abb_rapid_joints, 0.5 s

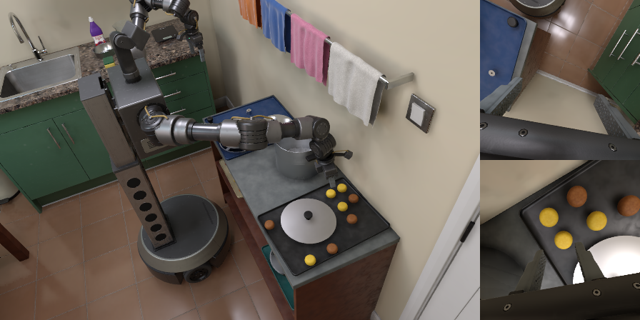R joints 101 46 -125 54 -62 17 -62, 637 -571 102, 20 -5 -98, -28 -96 -1, 46. L joints 147 50 -128 122 -80 33 163, 413 371 308, 0 0 -100, -16 99 0, 110. Torso joints 667. Base. Camera 46 -1363 1184, 20 69 -69, 91 -39 -12
T_ROB_R: MoveAbsJ [101.3,45.9,-124.7,53.6,-61.5,16.9,-61.6], vmax, fine, tool0;
T_ROB_R: g_MoveTo 45.5;
T_ROB_L: MoveAbsJ [146.5,50.4,-127.9,122.4,-80.1,32.8,162.6], vmax, fine, tool0;
T_ROB_L: g_MoveTo 110.0;
Set_torso [666.6];
Set_base [0.0,0.0,0.0];

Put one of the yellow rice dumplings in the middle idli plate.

T_ROB_R: MoveAbsJ [96.6,44.9,-124.3,50.1,-57.9,16.9,-61.3], vmax, fine, tool0;
T_ROB_L: MoveAbsJ [146.5,50.4,-127.9,122.3,-80.1,32.8,162.6], vmax, fine, tool0;
